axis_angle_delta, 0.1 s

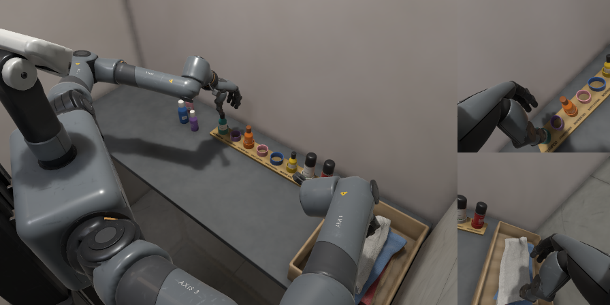R 568 -259 207, -1 -2 -100, 99 -11 -1, 58, tips 17 9 124, 27 84 125, 6 84 125, -16 84 121. L 552 325 172, -1 0 -100, -97 -25 1, 45, tips 16 -16 124, 26 -77 125, 6 -78 125, -15 -78 121. Base. Camera 150 -534 933, 29 63 -72, 89 -46 -4

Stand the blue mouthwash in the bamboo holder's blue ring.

right position: 0.0 0.0 0.0; gripper: 5.8; thumb: 0.0 0.1 0.0; index: 0.0 0.0 0.0; middle: 0.0 0.0 0.0; ring: 0.0 0.0 0.0
left position: -1.7 2.8 0.0; rotation: 0.43 0.11 0.89 1.1; gripper: 4.5; thumb: 0.0 0.0 0.0; index: 0.0 0.0 0.0; middle: 0.0 0.0 0.0; ring: -0.1 0.0 0.0
base: 0.0 0.0 0.0
